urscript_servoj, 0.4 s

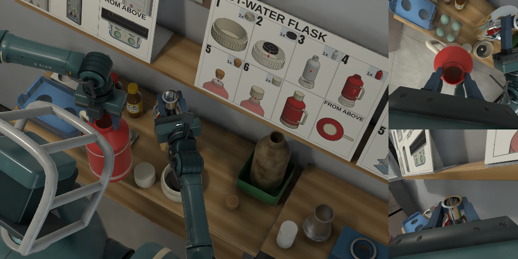R joints 24 10 -38 90 -143 18 -15, 577 53 274, 73 68 -9, 69 -73 1, 41. L joints 100 40 -97 113 -84 86 86, 405 133 332, 0 1 -100, 23 -97 -1, 50. Torso joints 504. Base. Camera -223 -440 1665, 46 24 -85, 50 -87 3
servoj([0.4168, 0.1668, -0.6661, 1.5640, -2.4912, 0.3158, -0.2698]) # right
rq_move(159) # right
servoj([1.7405, 0.6948, -1.7003, 1.9797, -1.4597, 1.5081, 1.5015]) # left
rq_move(138) # left
set_torso([0.504])
set_base([0.000, 0.000, 0.0000])

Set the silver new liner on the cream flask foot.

servoj([0.2632, 0.4373, -0.6382, 1.8782, -2.3666, 0.3207, -0.2575]) # right
rq_move(185) # right
servoj([1.7420, 0.6954, -1.7002, 1.9820, -1.4600, 1.5094, 1.5033]) # left
rq_move(168) # left
